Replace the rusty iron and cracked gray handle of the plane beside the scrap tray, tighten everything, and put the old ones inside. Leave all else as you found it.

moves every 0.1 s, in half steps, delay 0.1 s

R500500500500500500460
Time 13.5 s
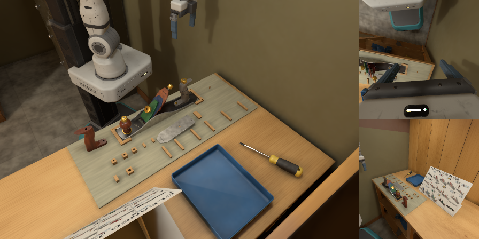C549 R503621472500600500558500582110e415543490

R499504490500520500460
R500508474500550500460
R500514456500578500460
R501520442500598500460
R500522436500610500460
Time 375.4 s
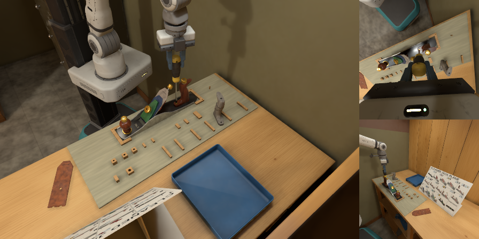C549 R497623417500600500598500521031e429545477

R502502500500628500500
R502502500500630500500
R502502498500630500500
R502502498500630500500
R500502498500630500500
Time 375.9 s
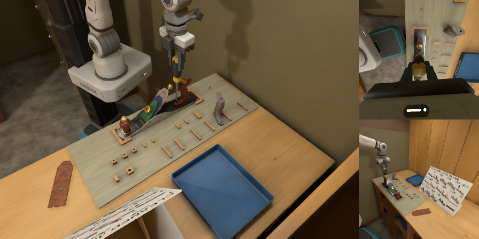C549 R497623417499600500563500422031e430545477

R500502498500632500500
R500502498500632500500
R500500498500624500500
R500492500500576500500
R500484500500516500500
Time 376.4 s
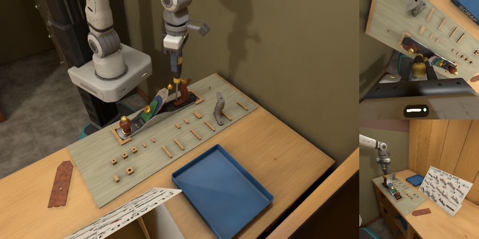C549 R497623417500600500463500407031e430545476

R500482502500452500500
R500482502500404500500
R498496502500378500500
R500500500500372500500
R498500502500372500500
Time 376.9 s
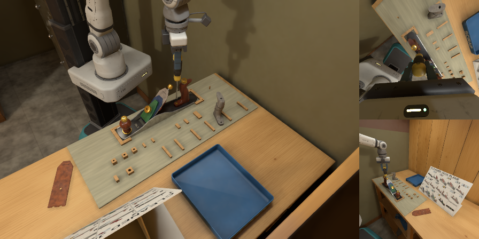C549 R497621417500600500526500403031e430545477

R498500502500374500500
R498502500500374500500
R498502500500374500500
R498502500500372500500
R500502500500372502500
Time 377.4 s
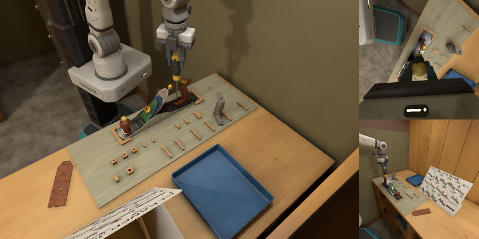C549 R497622417500600500598500481031e429545477

R500502498500372502500
R500502498500374500500
R500502498500374500500
R500504500500380500500
R500506500500422500500
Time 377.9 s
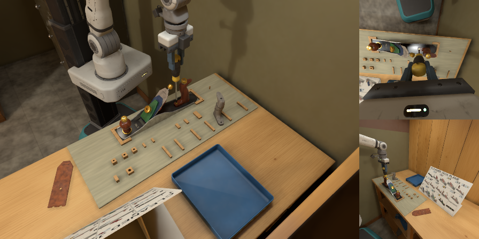C549 R497622417500600500560500580031e430545477

R500506500500468500500
R498502500
R496502502
R494502503
R494502503
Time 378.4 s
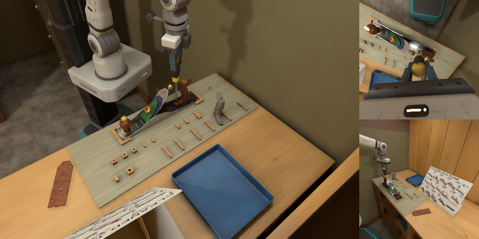C549 R497623417500600500539500592031e429545477

R494502503
R492502503
R490502503
R492502503500502504500
R500504500500508504500
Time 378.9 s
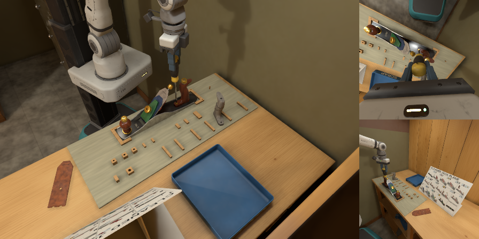C549 R495623417502600500539500592031e428545478

R506504497500514504500
R508504495502512504500
hold
hold
hold
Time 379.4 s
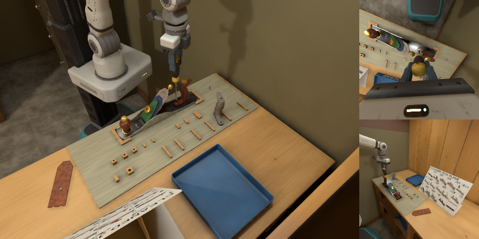C549 R496623417500600501545499589031e430545477

R500500500498494500500
R498494500498488500500
R502490500
R506488497500496500500
R508492497
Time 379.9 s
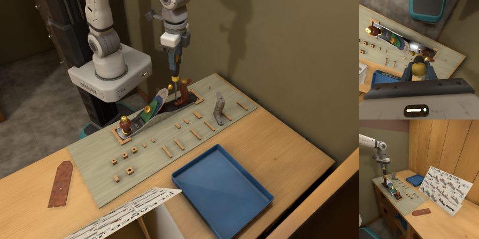C549 R496622417500600500540500592031e429545477

hold
hold
hold
R494506501500488500500
R488510503500478500500
R488510503500482500500
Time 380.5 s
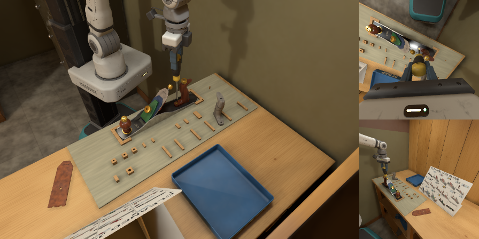C549 R497622417500600500537500593031e430545477

R496506502
R502502500
R504502500
R506502497
R506502497
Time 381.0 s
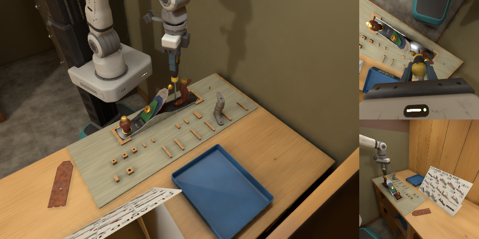C549 R496623417499600500530500595031e429545477

R508502497
R508502497
R510502497
R506502499500502498500
R500502500500508496500
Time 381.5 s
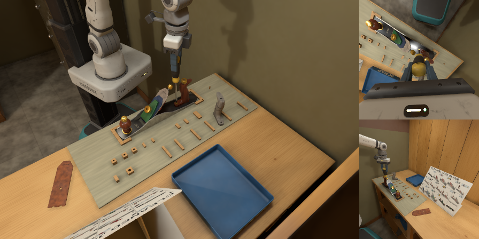C549 R497623417498600500530500595031e430545476

R492502503500514496500
hold
R496502502
hold
hold
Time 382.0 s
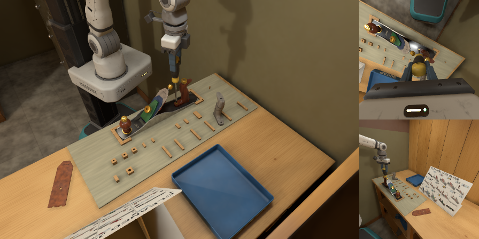C549 R496623417500600500536500593031e429545477

R500502502500544502500
R502502502500588502500
R502502502500614500500
R502502502500618500500
R500502502502620500500
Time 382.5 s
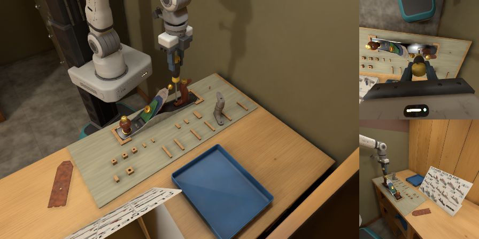C549 R497623417500600500573500568031e429545477

R502502500502622500500
R502502500500622500500
R502502500500618500500
R502502500500616500500
R502500498500618500500
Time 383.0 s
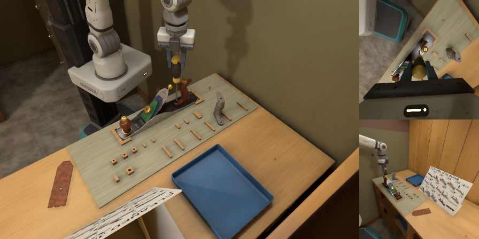C549 R497624417500600500597500476034e430545477

R502500498500618500500
R500500498500608500500
R500500498500570500490
R500500500500530500490
R500500500500508502490
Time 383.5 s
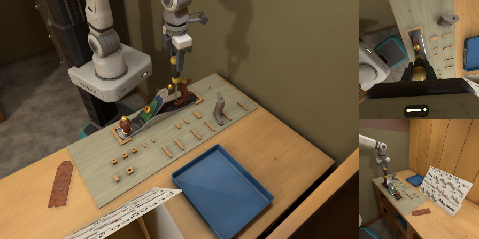C549 R498624417500600500544500410030e430545477

hold
hold
hold
hold
R498500500500490500500
R498500500500478500500
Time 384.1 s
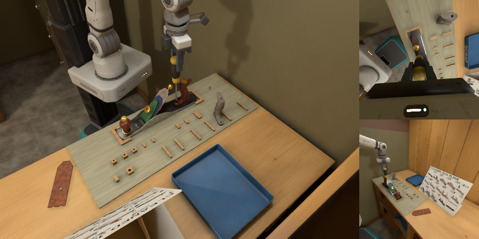C549 R498624417500600500542500409029e430545477

R500496500500482500500
R502492498
R509486489500498500500
R518482476500496500500
R529474463502480498500
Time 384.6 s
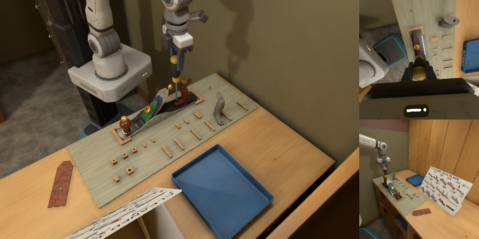C549 R498622416500600500551500414029e430545476

R538464454503458494500
R549446449505428487500
R561432448504404482500
R576430451504392478500
R584436458500388474500
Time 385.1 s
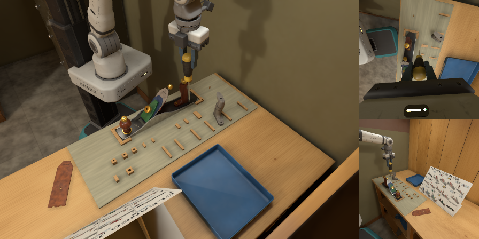C549 R509611405507600505584497446029e439549466

R597450463497388470500
R604462470493388469500
R610482478491390465500
R611502484488392463500
R608526490484394459500
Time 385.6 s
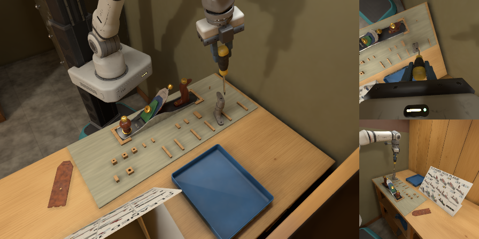C549 R534599396522596517588473540029e456561450

R602548492480396458500
R588568496476398456500
R574584497474398454500
R558598499471400450500
R546606498467404451500
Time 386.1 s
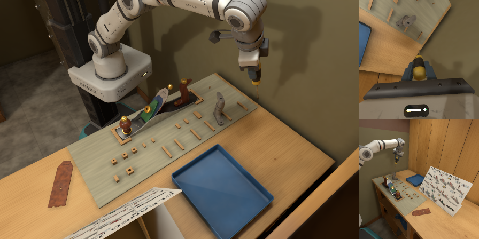C549 R557612394536589527508468594029e469576440

R530598497468416455500
R520584498472432462500
R508560499484460477500
R502540500493484491500
R498518500
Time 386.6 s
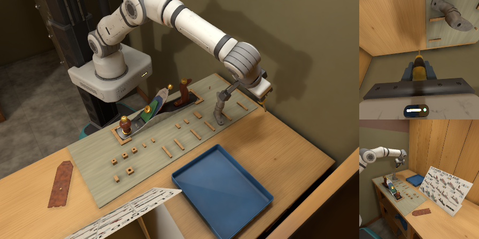C549 R565635393545582535441498581029e471580436

hold
hold
hold
R485514491500500500508
R472530481
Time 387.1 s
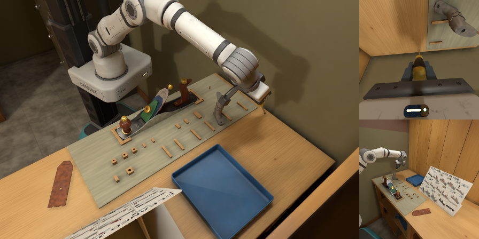C549 R565637393546582535440499580029e471580436

R461550470498500502500
R461558470498500502508
R461566473
R464568475
R470570479
